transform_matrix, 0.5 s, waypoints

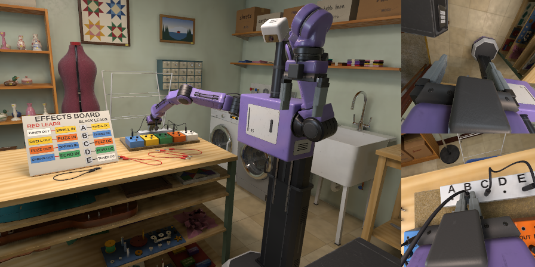R 323 -883 948, 0 -69 -73, -100 0 -1, 11. L 382 398 1303, 0 0 -100, 0 -100 0, 94. Base. Camera 966 857 1413, -50 -82 -26, -86 51 3
right matrix: -0.007 -1.000 0.003 0.323 -0.727 0.003 -0.687 -0.883 0.687 -0.007 -0.727 0.948; gripper: 0.011
left matrix: 1.000 0.000 0.001 0.382 0.000 -1.000 -0.003 0.398 0.001 0.003 -1.000 1.303; gripper: 0.094
base: 0.000 0.000 0.000

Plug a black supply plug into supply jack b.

right matrix: -0.021 -1.000 -0.012 0.323 -0.743 0.024 -0.669 -0.883 0.669 -0.005 -0.743 0.947; gripper: 0.006
left matrix: 1.000 0.001 0.000 0.383 0.001 -1.000 0.000 0.394 0.000 0.000 -1.000 1.304
base: 0.001 0.000 0.000
